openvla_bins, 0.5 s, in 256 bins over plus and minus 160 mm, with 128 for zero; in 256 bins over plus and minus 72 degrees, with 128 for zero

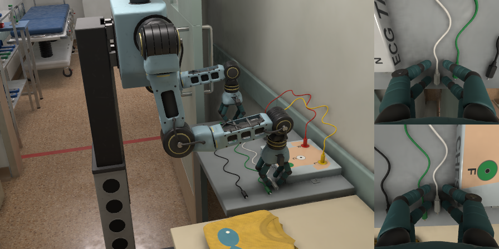R 276 174 1315, 2 84 54, 98 -12 14, 20, tips 19 -18 131, 19 18 131, -19 18 131, -19 -18 131. L 189 -19 1723, 5 90 42, -98 13 -15, 20, tips 19 18 131, 19 -18 131, -19 -18 131, -19 18 131. Base. Camera 750, -5 -90 -42

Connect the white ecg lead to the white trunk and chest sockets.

124 132 132 115 130 126 24 128 132 128 128 124 128 128 124 128 128 132 128 128 136 132 128 128 128 25 128 125 128 128 132 128 128 132 128 128 124 128 128 128 128
